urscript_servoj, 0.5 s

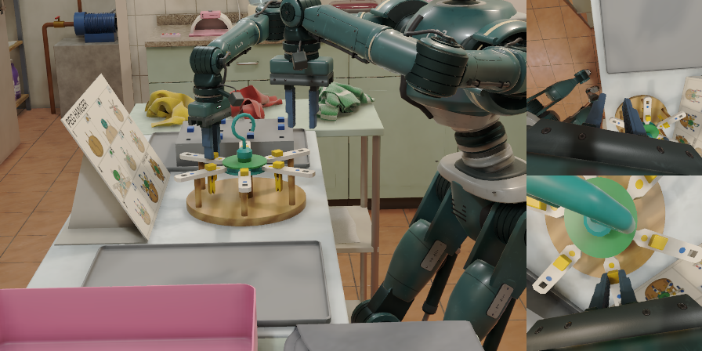R joints 96 40 -103 85 -83 81 92, 523 -216 114, 0 2 -100, 74 67 1, 17. L joints 102 34 -82 100 -78 102 -60, 439 123 260, 0 0 -100, 80 -60 0, 30. Torso joints 384. Base. Camera 1038 1614 697, -31 -89 -32, -94 34 -3
servoj([1.6818, 0.7013, -1.7987, 1.4897, -1.4556, 1.4092, 1.6087]) # right
rq_move(216) # right
servoj([1.7811, 0.5916, -1.4367, 1.7378, -1.3529, 1.7867, -1.0387]) # left
rq_move(185) # left
set_torso([0.384])
set_base([0.000, 0.000, 0.0000])

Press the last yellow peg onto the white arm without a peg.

servoj([1.6825, 0.7041, -1.7977, 1.4941, -1.4525, 1.4110, 1.6102]) # right
rq_move(255) # right
servoj([1.7828, 0.5900, -1.4359, 1.7336, -1.3512, 1.7891, -1.0404]) # left
set_torso([0.383])
